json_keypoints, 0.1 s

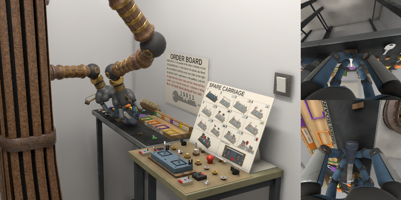R 469 213 44, 36 3 -93, -60 77 -21, 36, tips 0 -30 175, 26 8 175, 4 26 177, -25 -6 176. L 445 359 37, 44 -9 -89, -49 81 -32, 10, tips 0 9 179, 11 -2 179, -1 -20 180, -21 0 179. Base. Camera -354 -1538 598, 46 86 -23, 88 -47 0
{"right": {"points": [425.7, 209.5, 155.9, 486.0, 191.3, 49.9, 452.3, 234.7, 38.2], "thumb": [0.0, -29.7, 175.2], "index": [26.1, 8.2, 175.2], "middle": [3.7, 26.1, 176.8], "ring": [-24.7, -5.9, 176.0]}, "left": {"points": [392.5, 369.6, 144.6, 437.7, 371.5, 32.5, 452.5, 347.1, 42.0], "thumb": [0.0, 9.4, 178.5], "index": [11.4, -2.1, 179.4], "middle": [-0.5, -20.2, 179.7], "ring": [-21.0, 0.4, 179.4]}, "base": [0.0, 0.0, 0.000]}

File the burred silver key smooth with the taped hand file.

{"right": {"points": [423.8, 203.9, 155.7, 479.6, 192.4, 48.2, 454.9, 224.2, 39.8], "thumb": [1.0, -11.5, 165.2], "index": [7.5, -15.6, 164.6], "middle": [-14.1, 1.8, 160.7], "ring": [-4.5, 15.0, 163.7]}, "left": {"points": [392.7, 368.4, 142.3, 440.0, 366.3, 31.6, 449.8, 350.0, 37.9], "thumb": [0.0, -3.9, 170.5], "index": [-10.4, -0.3, 165.4], "middle": [-0.1, 2.2, 166.5], "ring": [0.1, -0.3, 167.3]}, "base": [0.0, -0.3, 0.000]}
